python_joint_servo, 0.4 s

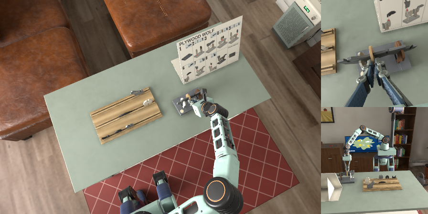R joints 84 61 42 80 -14 35 -57, 479 -496 124, 51 3 -86, 6 -100 0, 5. Torso joints 366. Base. Camera 270 -198 1153, 24 -11 -96, -43 -90 0
arm.servo_j([1.467, 1.062, 0.741, 1.388, -0.240, 0.609, -0.997])
arm.gripper.move(0.005)
torso.move(0.366)
base.move(0.000, 0.000, 0.000)

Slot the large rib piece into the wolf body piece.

arm.gripper.move(0.016)
